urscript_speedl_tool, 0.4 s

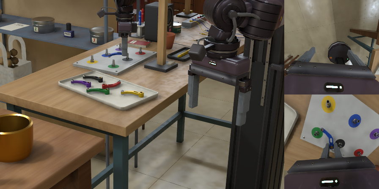R -57 524 1711, 0 100 0, -4 0 100, 15. L 160 396 893, 0 100 0, -71 0 70, 110. Base. Camera 578, 1 38 93, 100 -2 0

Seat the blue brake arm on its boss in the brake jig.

speedl(in_tool([0.102, 0.123, -0.068, 0.01, 0.00, -0.09]), a=5) # right
rq_move(255) # right
speedl(in_tool([0.000, -0.001, 0.000, 0.00, 0.00, 0.00]), a=5) # left
rq_move(0) # left
set_base([0.000, 0.000, 0.000])
